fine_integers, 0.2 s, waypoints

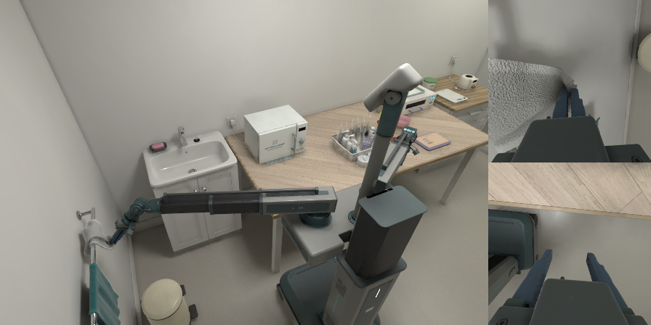R 280 -567 923, -1 1 -100, 0 -100 -1, 56. L 339 1074 987, 0 69 -73, 0 -73 -69, 4. Camera -681 772 2139, 72 -26 -64, -37 -93 -4
27993,-56674,92298,-31288,-7,92,5591,33866,107423,98678,-23863,58,-33,419

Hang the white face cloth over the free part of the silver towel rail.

28011,-56671,92255,-31273,-7,94,5591,33911,107480,98629,-23869,56,-30,4419
